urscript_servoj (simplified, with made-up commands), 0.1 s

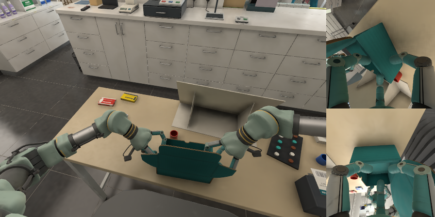R joints 89 39 -117 107 -92 52 72, 430 -104 102, -12 42 -90, -86 41 30, 39, tips 0 -27 133, 23 14 133, -24 14 132. L joints 31 43 -47 103 -114 73 107, 433 107 60, 3 -72 -69, -3 69 -72, 46, tips 0 31 133, 26 -17 132, -26 -17 132. Torso joints 483. Base. Camera 104 19 670, 68 16 -71, 23 -97 0
right: servoj([1.5599, 0.6802, -2.0349, 1.8656, -1.6097, 0.9154, 1.2602])
right: rq_move(186)
right: set_thumb([0.000, -0.027, 0.133])
right: set_index([0.023, 0.014, 0.133])
right: set_middle([-0.024, 0.014, 0.132])
left: servoj([0.5389, 0.7510, -0.8258, 1.8016, -1.9970, 1.2717, 1.8738])
left: rq_move(173)
left: set_thumb([0.000, 0.031, 0.133])
left: set_index([0.026, -0.017, 0.132])
left: set_middle([-0.026, -0.017, 0.132])
set_torso([0.483])
set_base([0.000, 0.000, 0.0000])

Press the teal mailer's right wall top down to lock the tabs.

right: servoj([1.5605, 0.6804, -2.0348, 1.8666, -1.6101, 0.9156, 1.2613])
right: set_thumb([0.000, -0.028, 0.133])
right: set_index([0.023, 0.014, 0.132])
right: set_middle([-0.024, 0.014, 0.133])
left: servoj([0.5350, 0.7482, -0.8298, 1.7972, -2.0026, 1.2693, 1.8743])
left: rq_move(176)
left: set_thumb([0.000, 0.030, 0.133])
left: set_index([0.026, -0.014, 0.133])
left: set_middle([-0.026, -0.015, 0.133])
set_base([0.000, 0.000, 0.0001])
